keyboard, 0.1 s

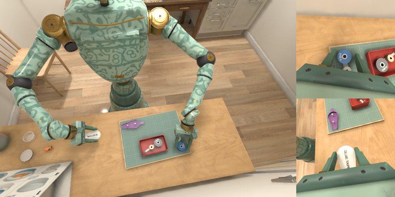R -272 795 207, 60 79 12, 21 -1 -98, 54. L 210 831 158, -8 79 -61, -99 0 13, 58. Base. Camera 1727, 2 88 48, 100 -2 0

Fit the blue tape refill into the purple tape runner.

R> x10 L> a1 f3
